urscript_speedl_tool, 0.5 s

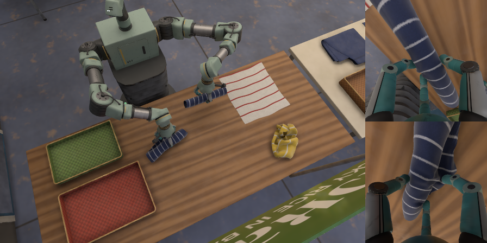R -78 1168 362, 7 98 -17, -40 18 90, 75, tips 0 -46 147, 39 23 146, -38 23 146. L 132 1067 588, 1 100 -3, 41 -3 -91, 45, tips 0 39 148, 19 -18 145, -19 -18 144. Base. Camera 1203, 0 93 37, 100 -1 0

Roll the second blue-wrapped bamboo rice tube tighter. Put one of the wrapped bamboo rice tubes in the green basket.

speedl(in_tool([0.001, 0.071, -0.012, 0.00, 0.00, 0.00]), a=5) # right
rq_move(124) # right
set_thumb([0.000, 0.004, -0.002]) # right
set_index([0.000, 0.000, 0.000]) # right
set_middle([0.000, 0.000, 0.000]) # right
speedl(in_tool([0.000, 0.000, 0.000, 0.00, 0.00, 0.00]), a=5) # left
rq_move(200) # left
set_thumb([0.000, 0.000, 0.000]) # left
set_index([0.000, 0.000, 0.000]) # left
set_middle([0.000, 0.000, 0.000]) # left
set_base([0.000, 0.000, 0.000])
